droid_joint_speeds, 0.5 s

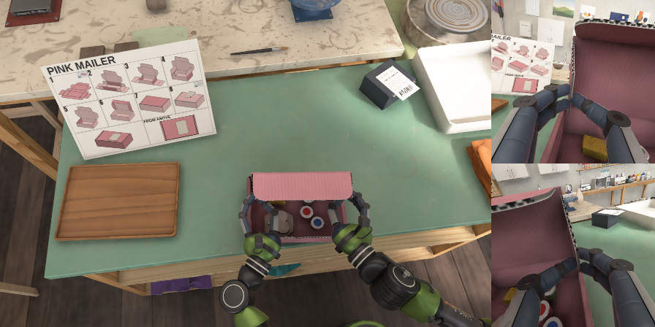R joints -36 -11 109 -55 -28 157, 557 -74 998, 86 -44 -24, -47 -88 -5, 0, tips 0 -2 142, 12 11 146, -12 15 145. L joints 7 1 84 99 -68 -11, 644 128 997, 94 -33 11, -34 -94 4, 0, tips 0 4 143, 12 -11 147, -12 -11 146. Torso joints 673. Base. Camera 372 261 1828, 41 -16 -90, -42 -91 -3

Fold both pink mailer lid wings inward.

[-0.06, 0.08, -0.08, -0.19, -0.11, 0.22, 1.00, 0.000, 0.000, 0.000, 0.000, 0.000, -0.002, 0.000, 0.000, 0.000, -0.04, -0.02, 0.03, 0.02, 0.08, 0.01, 1.00, 0.000, 0.000, 0.000, 0.000, 0.000, 0.000, 0.000, 0.000, 0.000, 0.000, 0.000, 0.000, 0.000]
